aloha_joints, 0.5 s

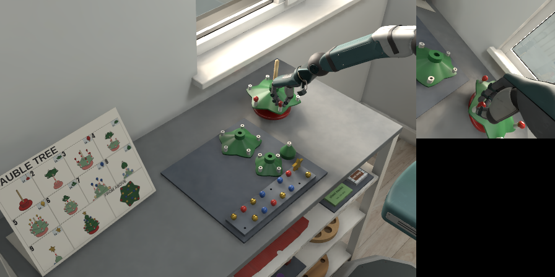R joints -4 22 109 12 -3, 625 54 101, 1 -3 -100, 99 12 1, 8, tips 15 35 124, 24 59 125, 6 59 125. Torso joints 585. Camera -146 1190 1195, 52 -52 -68, -71 -71 0
[-0.073, 0.379, 1.897, 0.213, -0.057, 0.09, 0.015, 0.035, 0.124, 0.024, 0.059, 0.125, 0.006, 0.059, 0.125, 0.585]

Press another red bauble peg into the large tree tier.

[-0.073, 0.394, 1.897, 0.205, -0.057, 0.00, 0.016, 0.048, 0.120, 0.023, 0.051, 0.123, 0.005, 0.052, 0.122, 0.585]
